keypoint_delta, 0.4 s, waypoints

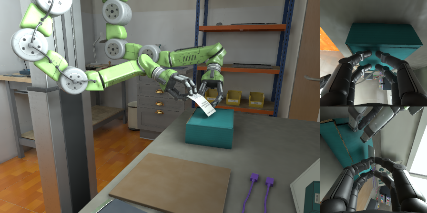R 122 192 872, 77 40 -50, 33 -92 -22, 0, tips 18 -4 146, 18 7 146, -18 6 146, -18 -5 146. L 207 243 913, -17 81 -57, 95 -1 -30, 7, tips 18 11 146, 18 -12 147, -18 -12 146, -18 12 146. Base. Camera 1189, 0 27 96, 100 -1 0

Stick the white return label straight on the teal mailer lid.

R513504457528482535526481539t500512494i500484492m500487494r500512494 L500507499504500499490499503t502507502i500499500m500500500r500500500 B500500500
